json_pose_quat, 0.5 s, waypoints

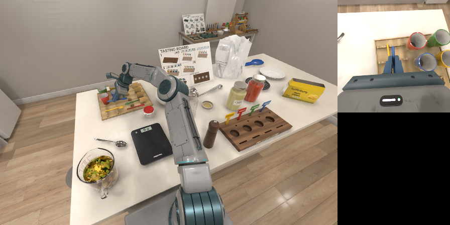R 769 141 85, 13 57 -81, 99 -6 12, 7. Base. Head -24 44. Camera -1 117 642, 66 -29 -69, -41 -91 0
{"arm": {"position": [0.769, 0.141, 0.085], "rotation": [0.165, -0.681, -0.665, -0.259], "gripper": 0.007}, "base": [0.000, 0.000, 0.000], "head": [-0.418, 0.767]}

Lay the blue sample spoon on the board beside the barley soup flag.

{"arm": {"position": [0.715, 0.036, 0.137], "rotation": [0.216, -0.833, -0.448, -0.242], "gripper": 0.000}}
